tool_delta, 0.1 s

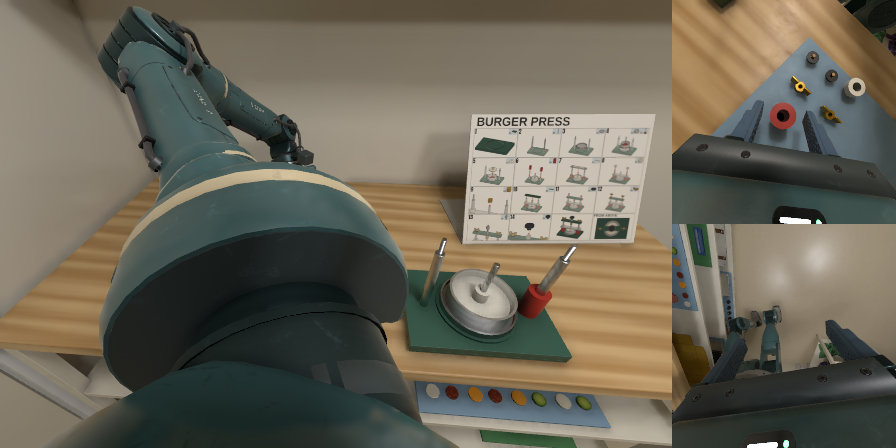R 350 219 -269, 0 100 0, 30 0 -95, 110. L -74 411 504, 25 82 -51, -90 0 -44, 56. Base. Head 72 39. Camera 482, 0 64 77, 100 0 0

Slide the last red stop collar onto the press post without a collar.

R500500500 L493500510500500500500
